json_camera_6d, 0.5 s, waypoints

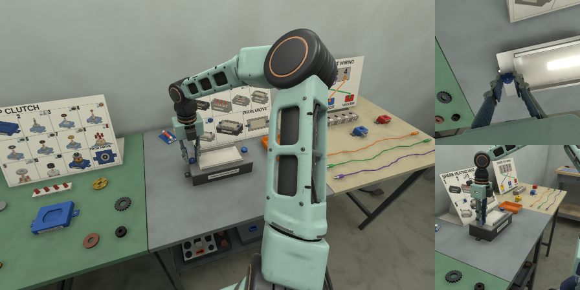R -100 50 771, 0 75 66, 94 -23 26, 28. Base. Camera 650, 0 -74 -67
{"arm": {"position": [-0.100, 0.050, 0.771], "rotation": [-0.347, -0.621, 0.703, 0.938, -0.230, 0.261], "gripper": 0.028}, "base": [0.000, 0.000, 0.000]}

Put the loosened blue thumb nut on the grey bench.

{"arm": {"position": [-0.100, 0.049, 0.770], "rotation": [-0.148, -0.651, 0.744, 0.989, -0.090, 0.118], "gripper": 0.039}, "base": [0.000, 0.000, 0.000]}
